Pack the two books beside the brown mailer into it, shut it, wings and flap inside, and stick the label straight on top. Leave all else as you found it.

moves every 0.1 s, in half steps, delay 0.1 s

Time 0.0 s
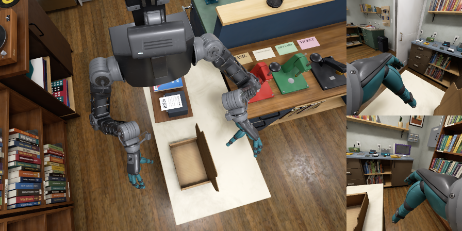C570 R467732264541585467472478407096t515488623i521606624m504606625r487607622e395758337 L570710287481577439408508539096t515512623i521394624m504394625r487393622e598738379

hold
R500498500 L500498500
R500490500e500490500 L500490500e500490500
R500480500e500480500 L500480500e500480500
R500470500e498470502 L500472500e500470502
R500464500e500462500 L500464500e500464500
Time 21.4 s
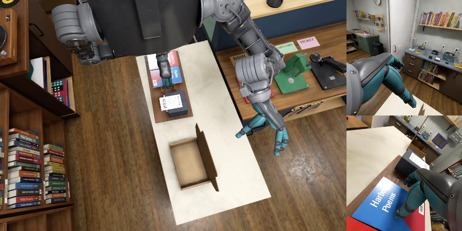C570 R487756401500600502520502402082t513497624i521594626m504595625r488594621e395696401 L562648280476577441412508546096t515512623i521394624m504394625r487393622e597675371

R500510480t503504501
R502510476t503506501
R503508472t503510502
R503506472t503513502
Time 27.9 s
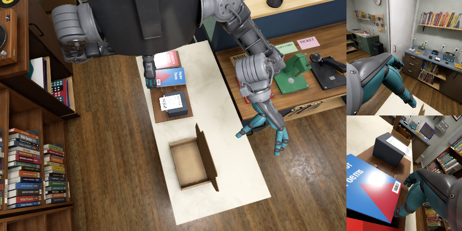C570 R465757400499600500503500400080t515499624i521594626m504595625r488594621e379690401 L562648280477577441412508546096t515512623i521394624m504394625r487393622e597676370

R500480500
hold
hold
hold
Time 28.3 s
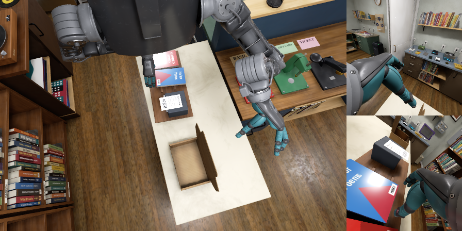C570 R465752400499600500503500400080t515499624i521594626m504595625r488594621e378689401 L562648280476577441412508546096t515512623i521394624m504394625r487393622e597676370

R518498502t500489499i500508500m500511500r500512500
R537498507500496500500t500480495i500523492m500522494r500518496
R549498508500494500500t499479493i500521491m500521493r500517495e541518506
R549500508500494502500i500514493r500512495e543518504
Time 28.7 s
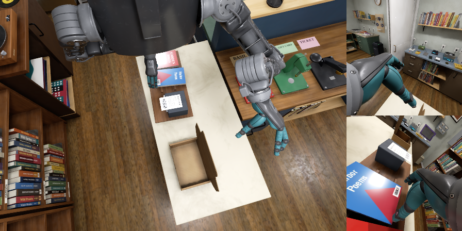C570 R470752401499600500505500400096t515486622i521609623m504609623r487608620e381690403 L562648280477577441412508546096t515512623i521394624m504394625r487393622e597676370

R549500506500496500500t499494496i501507495r500508496
R551500507500496500500i500502498
R549500508500494500500t501499499
R549498508500494500500i500499500
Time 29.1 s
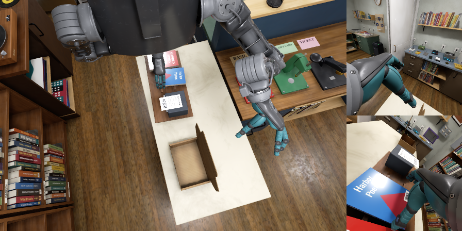C570 R480752402499600500508500400096t514477617i521618617m504618619r487618615e390694404 L562648280477577441411508546096t515512623i521394624m504394625r487393622e597675371

R545498508
R539500507502496500500
R522500504
R508500499
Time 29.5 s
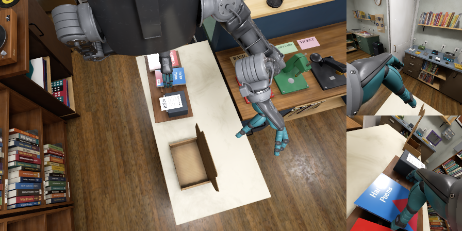C570 R489752404499600500512501401096t515476616i521617617m504618619r487618615e399695407 L562648280477577441411508546096t515512623i521394624m504394625r487393622e597675371

hold
hold
R500512500
R502526498
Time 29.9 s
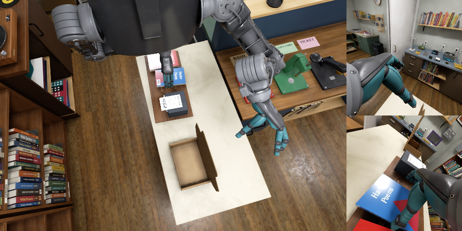C570 R490752404499600501512501401096t515476616i521617617m504618619r487618615e399695407 L562648280477577441412508546096t515512623i521394624m504394625r487393622e597675371

R502532498
R502530498
R502522496
R501514492e503506488
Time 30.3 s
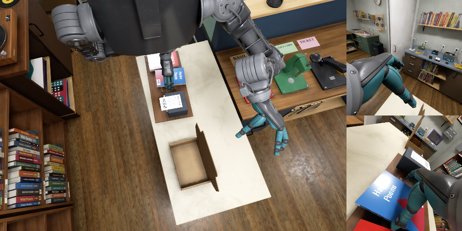C570 R490758403499600501512501401096t515476616i521617617m504618619r487618615e400696406 L562648280476577441411508546096t515512623i521394624m504394625r487393622e597675371

R501512488
R501514486
R501506494
hold
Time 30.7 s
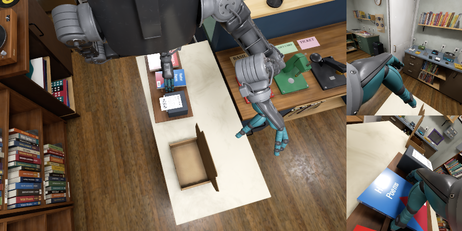C570 R490761401499600501511501401096t515476616i521617617m504618619r487618615e401697404 L562648280477577441412508546096t515512623i521394624m504394625r487393622e597675371

hold
Rt499501500
Ri500495503m500495503r500496503
Ri500488507m500488506r500488507
Rm500488506
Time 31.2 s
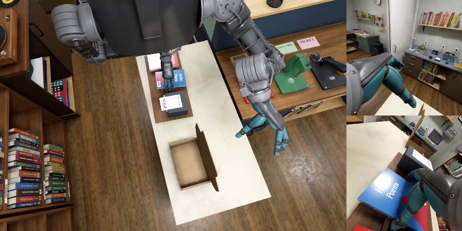C570 R490761401499600501511501401096t515476616i521615619m504615620r487616616e401697404 L562648280477577441412508546096t515512623i521394624m504394625r487393622e597675371

Ri500488505m500488504r500488504
Ri500488502m500490501r500488501
Ri500491501m500494500r500489500
Ri500506498m500495500r500495500
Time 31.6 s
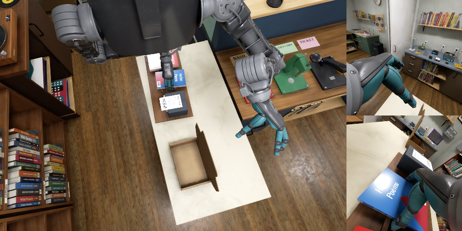C570 R490761401499600500511501401096t515476616i521600625m504601625r488600622e401697404 L562648280477577441412508546096t515512623i521394624m504394625r487393622e597675371

Rt500503502i500497502m500499501r500499500
Rt500511505i500491502m500497501r500498500
Rt500518507i500483503m500495501r500497501
Rt500520507m500494500r500496501
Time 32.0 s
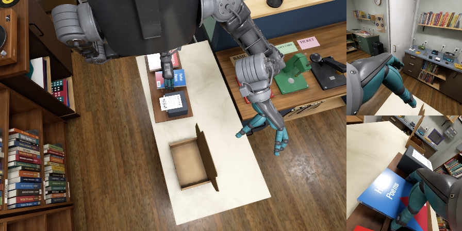C570 R490760401499600501511501401096t515476616i521599625m504600626r487599621e401697404 L562648280476577441412508546096t515512623i521394624m504394625r487393622e597675371

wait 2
Rt501510504i500494501m500497500r500498500
Rt500501500i500499500m500499500r500499500
R500502502t500497498i500502500m500502500r500502500
R500502504t500497498
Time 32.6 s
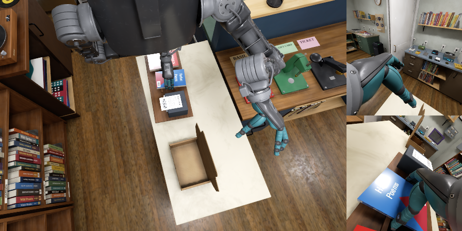C570 R490760401499600501512501401096t515476616i521600625m504600625r487600621e401697404 L562648280476577441412508546096t515512623i521394624m504394625r487393622e597675371

R499500510500500500500t500499500
R499500512
R499500510t500504502
R499500508t500507503i500498501
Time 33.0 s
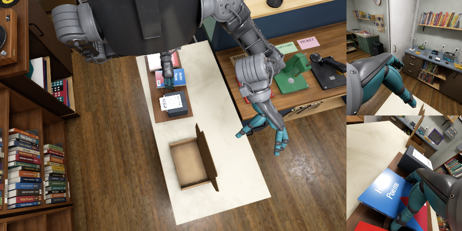C570 R490760403499600501511501401096t515475616i521603625m504602625r487601621e401697405 L562648280477577441412508546096t515512623i521394624m504394625r487393622e597675371

R499502508t500507503
Rt499507502i500496501
Rt499507502
Rt500495498i499500500
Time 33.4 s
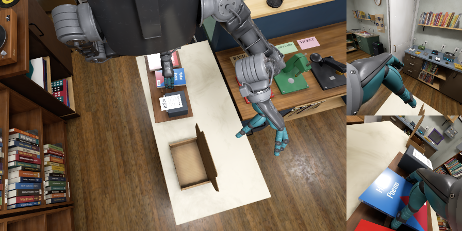C570 R490760404499600501511501401096t515477616i521604624m504603625r487602621e401696405 L562648280476577441412508546096t515512623i521394624m504394625r487393622e597675371

Rt501498500i500499500m500497500r500498501
hold
Rt501501501i500499501m500498501r500499500
Rt500504502i500498501m500498500r500501500
Rt500505502m500497500
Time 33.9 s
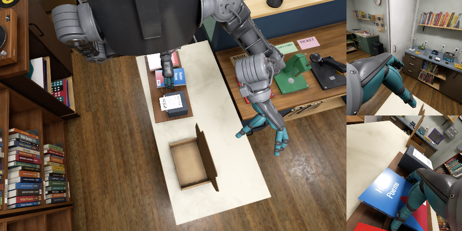C570 R490760404499600501511501401096t515475615i521604624m504602625r487602622e401696405 L562648280476577441412508546096t515512623i521394624m504394625r487393622e597675371

Rt500504502m500498500r500499500
Rt501503501r500499500
Rt504501502i500498501
R500502496t501500501i500499500m500499500r500501500
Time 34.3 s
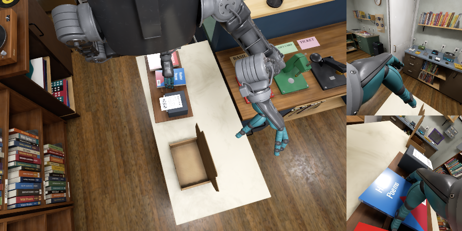C570 R490760404499600501512502401096t515475615i521605624m504602625r487602622e401696405 L562648280476577441412508546096t515512623i521394624m504394625r487393622e597675371

R501502492t497500500i500501500m500501500r500502500
R501502488t497500499i500501499
R501502486i500501499
R501502484
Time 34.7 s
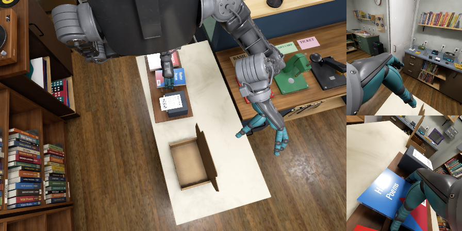C570 R490760403499600501512502401096t514472613i521605624m504602625r487604622e401697405 L562648280477577441412508546096t515512623i521394624m504394625r487393622e597675371

R503502486
Rt501504501i500503498
Rt503505502i500504497
R500500504t500505502i500505497
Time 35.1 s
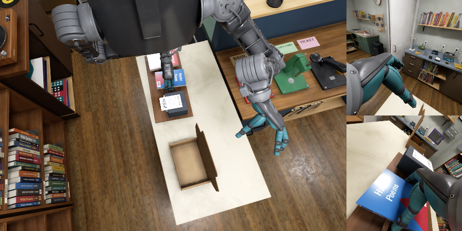C570 R490761400499600501512501401096t513473614i521603625m504603625r487604622e401697404 L562648280477577441412508546096t515512623i521394624m504394625r487393622e597675371

R499500510t502505501i500504496
R499500512t503506502i500505496
R499500512t500507502i501505495
R499500508t503500500i500501500
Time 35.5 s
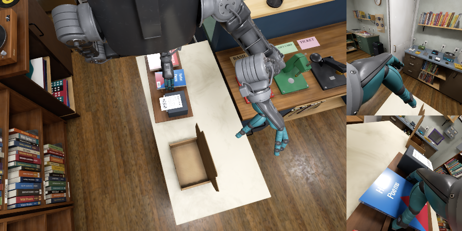C570 R490761402499600501512501401096t514479616i521607622m504604625r487604622e401697404 L562648280476577441412508546096t515512623i521394624m504394625r487393622e597675371

Rt501499499i500497503
Rt503501500
Rt502500500m500498500
Rt497497499
